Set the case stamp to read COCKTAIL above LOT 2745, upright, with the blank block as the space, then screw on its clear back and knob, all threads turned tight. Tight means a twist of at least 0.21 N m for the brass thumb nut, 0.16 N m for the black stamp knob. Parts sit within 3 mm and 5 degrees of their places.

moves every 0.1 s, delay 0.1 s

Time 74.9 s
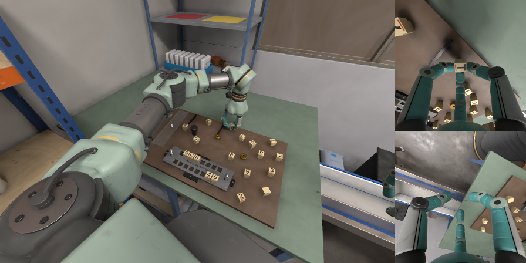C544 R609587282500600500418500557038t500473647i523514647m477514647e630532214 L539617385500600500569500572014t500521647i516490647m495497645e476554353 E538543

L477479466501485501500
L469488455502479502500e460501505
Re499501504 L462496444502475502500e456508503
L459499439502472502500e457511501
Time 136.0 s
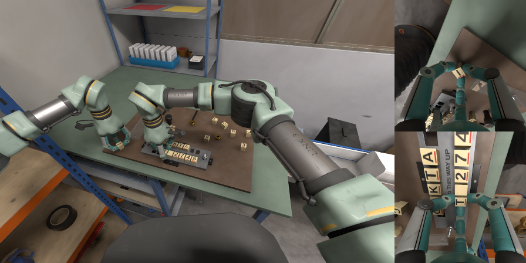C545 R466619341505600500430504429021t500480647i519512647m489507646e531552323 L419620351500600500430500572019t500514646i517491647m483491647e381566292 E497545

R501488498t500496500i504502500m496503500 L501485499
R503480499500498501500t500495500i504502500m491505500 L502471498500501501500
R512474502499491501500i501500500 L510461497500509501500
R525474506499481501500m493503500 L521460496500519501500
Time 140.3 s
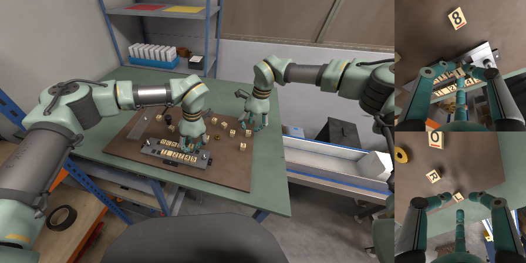C545 R555614370500600500595500531038t500473646i523514647m477513646e595538313 L493616345497600501596503471019t500514646i517491647m483491647e429550318 E497545

R499517498t500504500i496497500m504498500 L499502498
R499515499t500504500i496497500m504498500 L499503499
R499509498t500504500i496497500m504498500 L499504499
Rt500504500i495497500m504498500 L499505499
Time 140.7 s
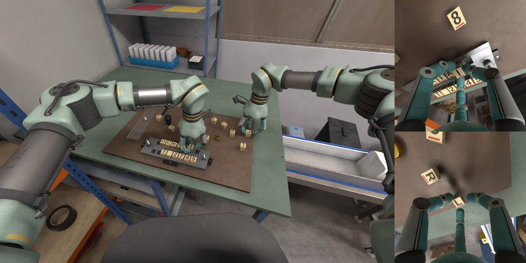C545 R555620369501600500595500532028t500477646i519511647m481511646e595541314 L493617344497600501596503471019t500514646i517491647m483491647e430551318 E497545

Rt500504500m504498500 L499504498
Rt500504500i495497500m504497500
Rt500499500i495497500m499500500
Ri495497500
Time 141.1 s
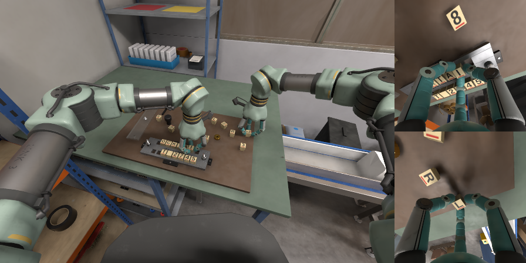C545 R555620369501600500595500532022t500480647i514508647m483511647e595541314 L493618344497600501596503471019t500514646i517491647m483491647e430552318 E497545

Ri495497500
Ri495497500
Ri495497500
Ri494497499
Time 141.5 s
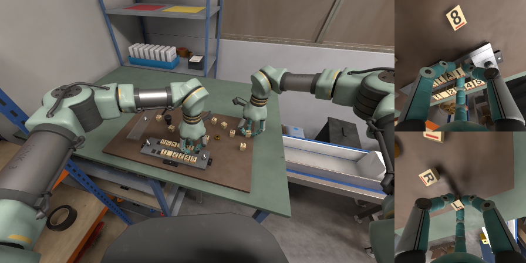C545 R555620369501600500595500532020t500478647i509505647m481511647e595541314 L493618344497600501596503471019t500514646i517491647m483491647e429552318 E497545

Rt500503499i496498497m504498498
Rt500504499i496498497m506497498
hold
Rm504497499
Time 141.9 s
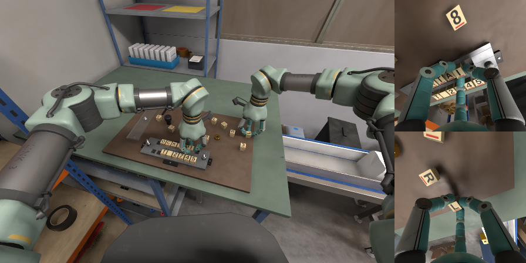C545 R555620369501600500595500532014t500480646i505503646m484510646e595541314 L493618344497600501596503471019t500514646i517491647m483491647e429552318 E497545

hold
hold
L499501499
L499502499i495501498m506501498
Lt500499500i498500500m502500500
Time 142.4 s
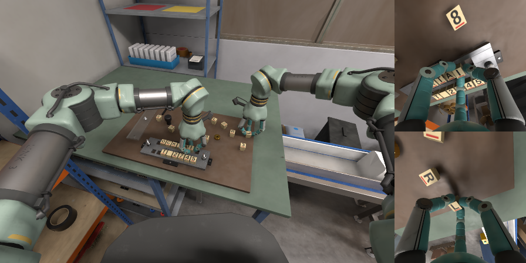C545 R555620369501600500595500532014t500480646i505503646m484510647e595542314 L493619344497600501596503471019t500514646i517491647m483491647e429553318 E497545

Lt500501500i501500500m499500500
L499498499t500503500i502499500m498499500
R499497499 L499496499t500504500i503498500m497498500
R499492499 L499489499t500505500i504497500m496497500
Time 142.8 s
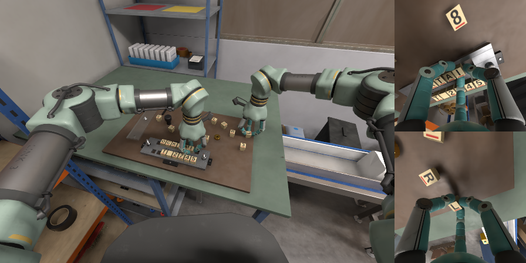C545 R555620369501600500595500532014t500480646i505503646m484510647e595541314 L493619344497600501596503471024t500516647i519490647m481490647e430553318 E497545

R498484498501501500500 L499481499501499499500t500509500i504497499m496497499
R490472494501508501500 L495476503501491499500i502498499m498498499
R480464488501518501500 L490475509501480499500t500504500i500499499
R464465480500532502500 L483482519500465499500t500503500i501499500m498499500
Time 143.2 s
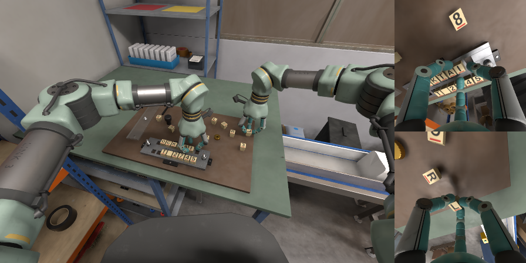C545 R553614368500600500596500528014t500480646i505503646m484510647e595537313 L492613345498600501597503476035t500525647i522487647m478487647e428549317 E497545

R451472474500543503500 L478490526500453499500
R442483470500551504500e485507509 L474496532500444499500t500502500m499499500e494511500
R438492468499556504500t500503499i499499500m503496498e484524512 L472498534501440499500
R438498467499558505500e481531514 L472499535501438499500
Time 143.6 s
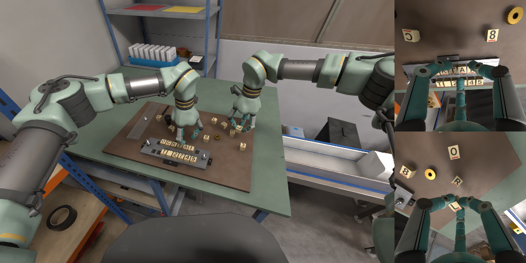C545 R537606360497600502597503478014t500480646i505503646m484510647e592537315 L485610355499600500595501532038t500527647i523487647m476487647e426550317 E497545

R438499467498558505500 L472499535501438499500
R439503467498557505500 L473499533501438499500
R439511467497556505500 L473499532501440499500
R447518471497549505500 L476499528501447499500
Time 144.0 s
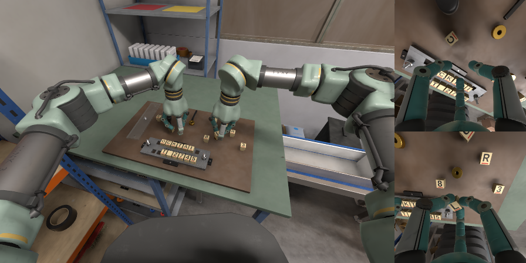C545 R513607348493600504554507416014t500480647i505502646m484510646e583545320 L475610369500600500540500592038t500527647i523487647m477486647e426553317 E497545

R458522477498539504500 L481499522500458500500
R473520485499526503500 L488502514500473500500
R486517491 L494505506500486500500
R496511496 L498506501
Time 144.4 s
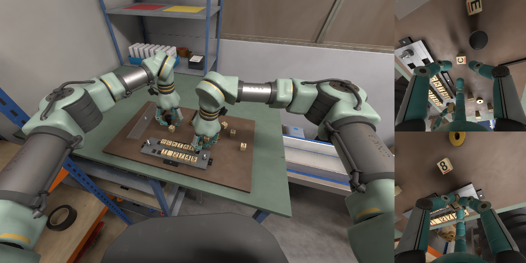C545 R501614342490599505520507402014t500480647i505502646m483510646e576554322 L470611375500600500502500600038t500527647i523487647m477486647e428554317 E497545

L500504499
hold
R500499499
hold
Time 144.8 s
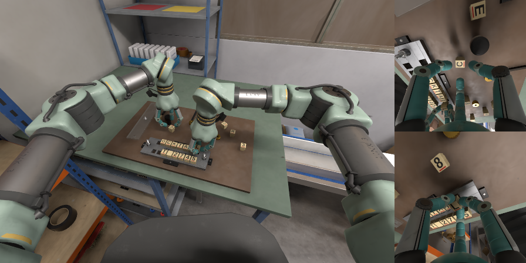C545 R501616342490599505520507402014t500480647i505502646m484510646e575555322 L470612375500600500501500600038t500527647i523487647m477486647e428555317 E497545

hold
hold
hold
R501499499 L501498497
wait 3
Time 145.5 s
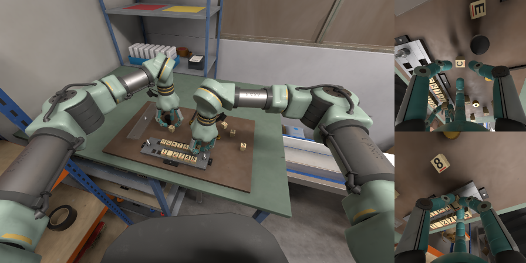C545 R502616342490599505520507402014t500480647i505502646m484510646e576555322 L470612375500600500501500600038t500527647i523487647m477486647e428555317 E497545

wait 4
R499498498499500499500 L500502498
R499498498499500498500 L499506499
R498499499 L499512499
R499501499 L499515499t500496500i497502500m504502500
R500502499 L500516498t500495500i496502500m504503500
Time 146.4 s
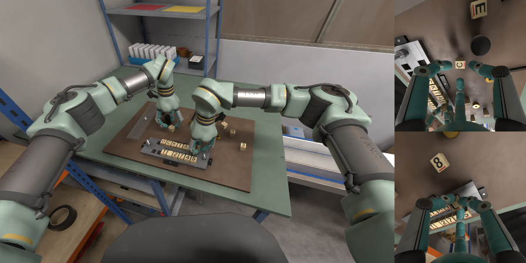C545 R501616342492600504520505402014t500480647i505502646m484510646e574554323 L470615375500600500501500600038t500527647i523487647m477486647e429557317 E497545

R500503499 L500513498t500495500i496502500m504503500
R500504499 L500508498t500495500i496503500m505503500
R500505499 Lt500495500i496503500m505502500
Lt500495500i496503500m505502500
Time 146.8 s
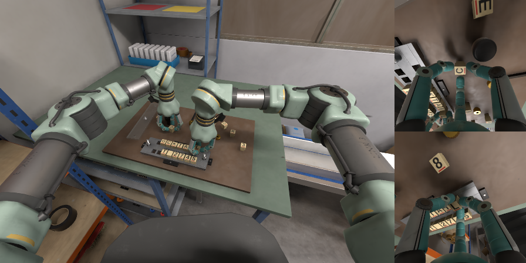C545 R501618342492600504520505402014t500480647i505502646m484510646e574556323 L470620375500600500501500600025t500520647i518489647m483490647e429560317 E497545

R500501498 L500499498500499500500t500501500i500500499m505503500
Lm505503500
Lt500501499i501500499m505503499
Lm505503499
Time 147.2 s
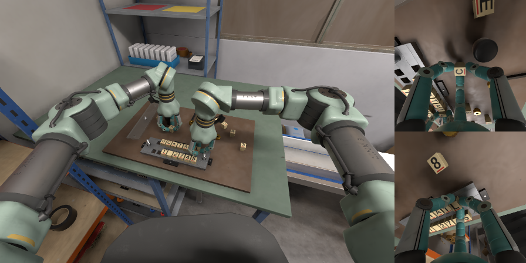C545 R501619342492600504520505402014t500480647i505502646m484510646e574556323 L470620375500600500500500600022t500521647i518489646m488493647e429560317 E497545

Lt500496499i497502499m503502498
Lt500495499i496503499m503502498
Lt500496499
hold
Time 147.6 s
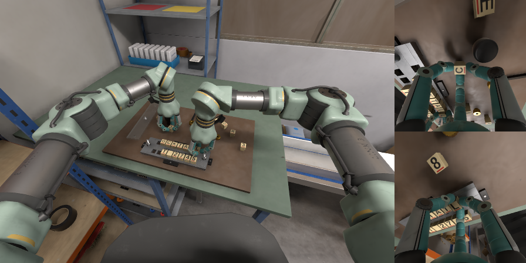C545 R501619342492600504520505402014t500480647i505502646m484510646e574556323 L470620375500600500500500600018t500519647i518489646m490494646e429560317 E497545

hold
hold
R500501500i498500499m503498499 L500485498i496502498
R500503500500500499500m502498499 L499471498501502500500
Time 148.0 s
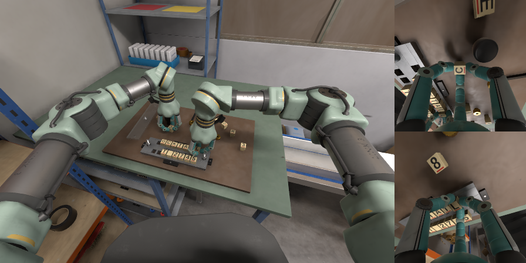C545 R501619342492600504520505402014t500480646i505503646m483510646e574556322 L470618375500600500500500600018t500519647i517489646m490494646e429559317 E497545

Rt500501500i499500500m501499500 L498459496501509500500
Rt500499500i501500500m499500500 L497459494500519500500e498477500
R500498498t500497500i502501500m498501500 L495471490500533500500
R500495499t500496500i504502500m497501500 L493485488500545499500
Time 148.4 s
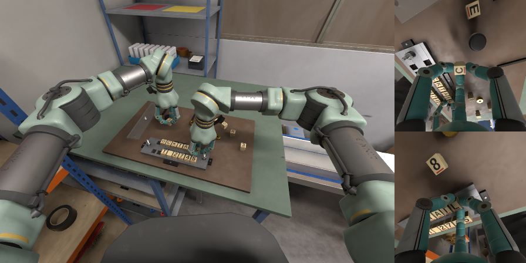C545 R501619342493600504520505402018t500478647i506503646m482511647e574556323 L469606373500600501526499597018t500519647i517489646m490494646e426551317 E497545

R499487499t500496500i505502500m496502500 L490495485500555499500
R500479500t500496500i513508501m496502500 L489498484500561499500
R505473507500501500500t500499500i514508501m498501500 L489498483500564499500
R513472516500501499500i511507500 L489498483500565498500
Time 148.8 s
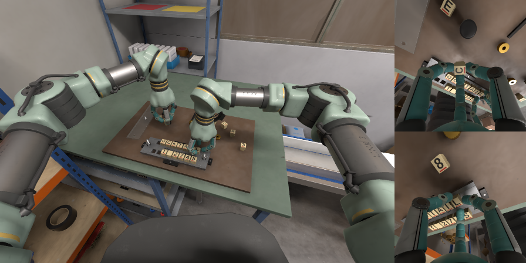C545 R502614343493600504520505402031t500474647i516509647m478513647e574553323 L466605369502600500578499563018t500519647i517489646m490494646e419548315 E497545

R524479531499502498500t500499500i507504500m498501500 L490499483500565498500
R533488544499503498500 L490499483501565498500e484497495
R540496554498504497500 L490499484502565498500
R543498559498504497500i501501500 L490499484502565498500
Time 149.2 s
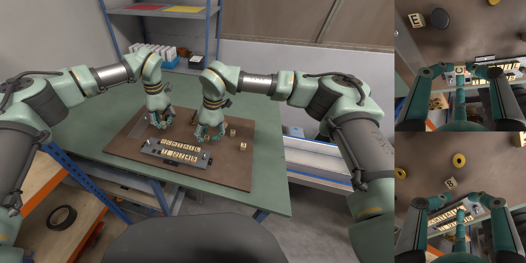C545 R513609359496600502516503401038t500473647i523513647m477514647e577548322 L462605363504600499598496481018t500519647i517489646m490494646e412546313 E497545

R543498558498504496500 L490498484502565497500
R540499554499504497500 L489498483502564498500
R533500543500503497500 L490499483502562498500i498503498m502500499
R525502532 L490500485502557498500
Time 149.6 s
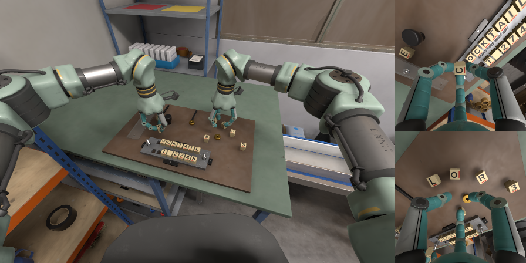C545 R525609376499600500512500401038t500473647i523514647m477514647e573546323 L459605358505600499565496424018t500519647i517489646m490494646e405542309 E497545

R515505518501501498500 L492506488502547498500
R507509507 L494514491502535498500
L497520493501521499500
R500504499500500500500 L499521496
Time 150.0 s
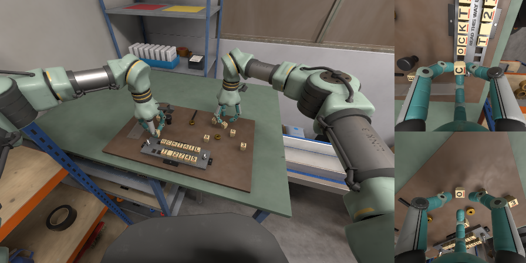C545 R529612381500600500511500401038t500473647i523514647m476514647e571547323 L456610355506600498522497403018t500519647i518489646m491494646e402543308 E497545

L500518498
L501514499
L501509499
hold
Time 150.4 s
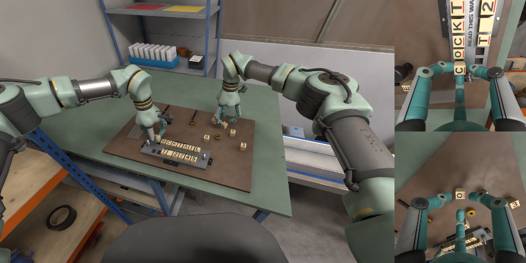C545 R529612381500600500511500401038t500473647i523514647m476514647e571547323 L456615355506600498521496402018t500519647i518489646m491494646e402547308 E497545

R500498498
L500498498
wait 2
Lt500497498i496502499
hold
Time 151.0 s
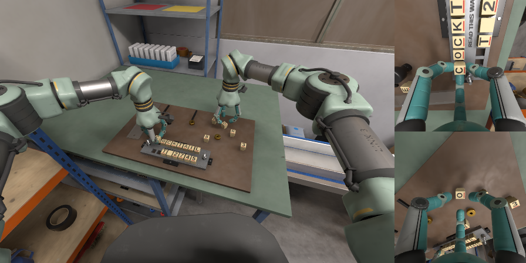C545 R529612381500600500511500401038t500473647i523514647m476514647e571547323 L456615355506600498521497402018t500519646i518489646m491494646e402547308 E497545

hold
hold
R500502498 L501499499498500501500
R501506498500499500500 L502499500497500501500
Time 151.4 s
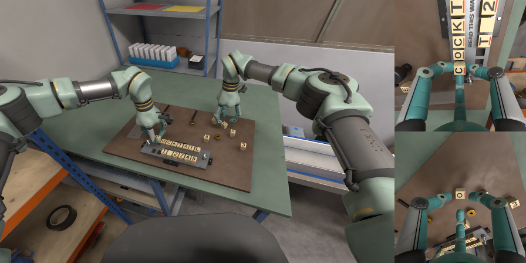C545 R529612381500600500511500401038t500473647i523514647m476514647e571548323 L456615355506600497521496402018t500519646i517489646m491494646e402547308 E497545

R501512498 L502500500497500501500
R501515498t500505500i496498500m504497500 L501501500
R501516498i496497500m505497500 L500502499
R500513498t500505500i496497500m505497500 L500503499
